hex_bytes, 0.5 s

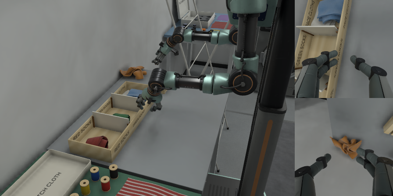R 47 655 1645, -52 74 43, -21 37 -90, 60, tips 0 -39 145, 12 38 147, -12 37 147. L -8 694 1127, -19 85 49, 92 33 -21, 30, tips 0 24 146, 12 -23 147, -12 -23 147. Base. Camera 800, -1 50 87, 100 1 0

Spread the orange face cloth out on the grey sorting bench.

7F58628648367AF3D885F800800800800800800800800800800800800800800800C3D800800800800800800800800800800800800
